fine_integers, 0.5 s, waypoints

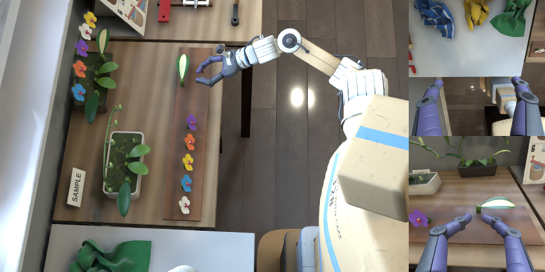R 441 -542 75, 85 4 -53, -2 -99 -11, 17, tips 0 -17 146, 0 17 146. L 453 279 389, 0 0 -100, 0 -100 0, 126, tips 0 75 146, 0 -74 147. Base. Camera 322 420 1664, 6 -43 -90, -100 -3 -5
44066,-54205,7504,-26783,1119,-14740,1739,0,-1745,14586,0,1654,14618,45254,27922,38866,-31405,9,-64,12610,0,7454,14602,0,-7408,14654,0,0,0

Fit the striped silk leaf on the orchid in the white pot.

46733,-54297,4143,-26783,1124,-14741,2183,0,-1945,14586,0,1954,14618,45254,27928,38863,-31419,10,-62,12610,0,7454,14602,0,-7408,14654,6,-18,1
